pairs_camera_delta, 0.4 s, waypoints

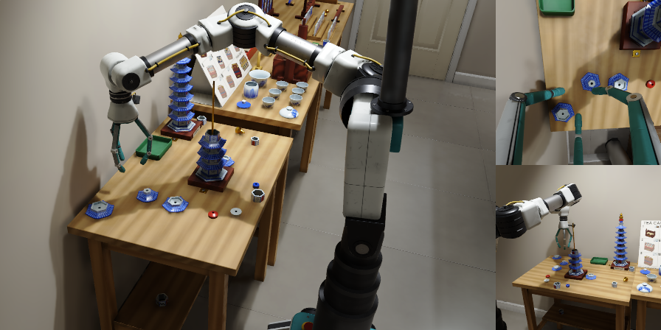R -352 -7 1516, -1 86 52, 68 39 -62, 63, tips 0 -38 199, 33 19 199, -33 19 199. Base. Camera 979, 6 -83 -55

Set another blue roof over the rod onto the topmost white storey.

position x=-70 y=+70 z=-46 rotation rx=+2.0 ry=+8.1 rz=+8.6 grip=+1 thumb thumb_x=+0 thumb_y=+0 thumb_z=+0 index index_x=+0 index_y=+0 index_z=+0 middle middle_x=+0 middle_y=+0 middle_z=+0 | base forward=+0 left=+0 turn_left=+0.0
